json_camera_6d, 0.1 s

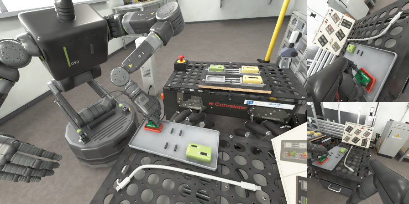R -282 131 376, 36 45 81, 88 11 -46, 96, tips 15 -12 123, 21 106 124, 4 106 125, -13 107 122, -28 104 102. L -3 80 624, 30 65 70, -70 -35 62, 33, tips 15 -14 124, 15 -80 125, 6 -43 72, -10 -40 64, -22 -39 58. Base. Camera 473, -12 -80 -59
{"right": {"position": [-0.282, 0.131, 0.376], "rotation": [0.298, -0.885, 0.359, 0.883, 0.111, -0.457], "gripper": 0.096, "thumb": [0.015, -0.012, 0.123], "index": [0.021, 0.106, 0.124], "middle": [0.004, 0.106, 0.125], "ring": [-0.013, 0.107, 0.122], "little": [-0.028, 0.104, 0.102]}, "left": {"position": [-0.003, 0.080, 0.624], "rotation": [-0.650, 0.677, -0.344, -0.698, -0.353, 0.623], "gripper": 0.033, "thumb": [0.015, -0.014, 0.124], "index": [0.015, -0.080, 0.125], "middle": [0.006, -0.043, 0.072], "ring": [-0.010, -0.040, 0.064], "little": [-0.022, -0.039, 0.058]}, "base": [0.000, 0.000, 0.000]}

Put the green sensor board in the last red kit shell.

{"right": {"position": [-0.282, 0.130, 0.376], "rotation": [0.298, -0.885, 0.359, 0.882, 0.111, -0.457], "gripper": 0.096, "thumb": [0.015, -0.012, 0.123], "index": [0.021, 0.106, 0.124], "middle": [0.004, 0.106, 0.125], "ring": [-0.013, 0.107, 0.122], "little": [-0.028, 0.104, 0.102]}, "left": {"position": [-0.003, 0.082, 0.625], "rotation": [-0.650, 0.677, -0.344, -0.698, -0.353, 0.623], "gripper": 0.029, "thumb": [0.015, -0.016, 0.124], "index": [0.015, -0.079, 0.125], "middle": [0.006, -0.043, 0.072], "ring": [-0.010, -0.040, 0.064], "little": [-0.021, -0.039, 0.058]}, "base": [0.000, 0.000, 0.000]}
